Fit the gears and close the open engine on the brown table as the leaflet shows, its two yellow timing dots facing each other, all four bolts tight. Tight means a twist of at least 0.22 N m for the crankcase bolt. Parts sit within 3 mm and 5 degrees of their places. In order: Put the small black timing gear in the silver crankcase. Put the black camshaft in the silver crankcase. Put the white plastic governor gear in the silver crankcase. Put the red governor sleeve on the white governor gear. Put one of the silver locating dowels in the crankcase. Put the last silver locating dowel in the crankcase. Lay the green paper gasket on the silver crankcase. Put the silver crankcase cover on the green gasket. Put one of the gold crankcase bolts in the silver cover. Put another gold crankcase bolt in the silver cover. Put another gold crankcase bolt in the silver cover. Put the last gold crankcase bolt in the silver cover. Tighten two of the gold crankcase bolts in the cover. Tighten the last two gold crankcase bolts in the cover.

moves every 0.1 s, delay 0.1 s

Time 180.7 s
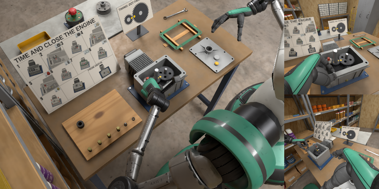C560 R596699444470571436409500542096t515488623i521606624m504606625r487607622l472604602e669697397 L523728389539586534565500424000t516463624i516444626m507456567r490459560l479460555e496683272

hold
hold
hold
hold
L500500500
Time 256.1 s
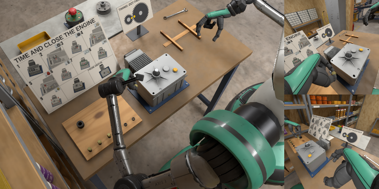C560 R576704446476582448409500542057t515511624i524582625m506583626r490540566l478539559e675681410 L498715390541591510518502402002t515465624i516442626m507455563r489458556l478458551e500691282

L520498551
L520500551502500501500
L522500549
L525500546
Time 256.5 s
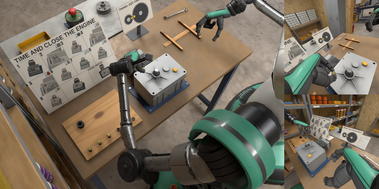C560 R576704446476582448409500542057t515511624i524582625m506583626r490540566l478539559e675681410 L506714411541591511518504402002t515465624i516442626m507455563r489458556l478458551e503693301

L530500543
L536500540502499500500
L539501537
L539502534
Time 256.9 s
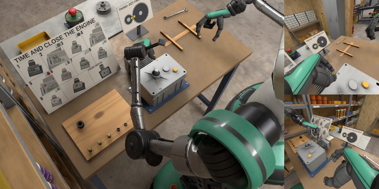C560 R576704446476582448409500542057t515511624i524582625m506583626r490540566l478539559e675681410 L517714427541591512518505402002t515465624i516442626m507455562r489458556l478458551e507693313

L535505528501500501500e514498525
L527509521e507495517
L516512513t502489497r500499500e502496508
L507511506501499500500e501499502
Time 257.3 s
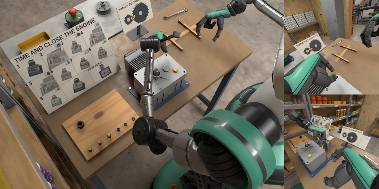C560 R576704446476582448409500542057t515511624i524582625m506583626r490540566l478539559e675681410 L531718438540591512518505402002t515465624i516442626m507455562r490457556l478458551e512691325

L502508501
hold
hold
L500500500
hold
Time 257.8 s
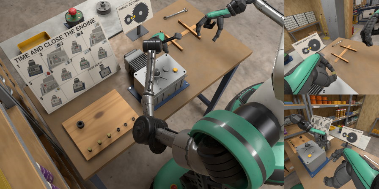C560 R576704446476582448409500542057t515511624i524582625m506583626r490540566l478539559e675681410 L531720439540591513519506402002t515466625i516442626m507455562r490457556l478458551e512692325

hold
L500501500499500500500
L500503499498500499500
L500504499497501499500
L500505500497501499500
